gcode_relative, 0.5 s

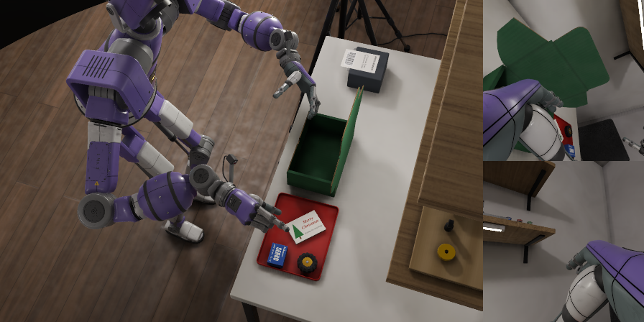R 571 -362 312, 89 4 -45, 38 -60 70, 72, tips 15 -12 123, 15 106 124, 6 43 75, -10 40 66. L 482 37 221, -4 -100 -1, -94 3 33, 96, tips 15 12 123, 21 -106 124, 4 -106 125, -13 -107 122. Base. Camera 786 -908 1654, -24 44 -87, 94 34 -9

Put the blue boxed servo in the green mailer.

T1 G91 G1 X-13.1 Y-5.4 Z-91.4 A27.9 B13.6 C-15.9 S71.8
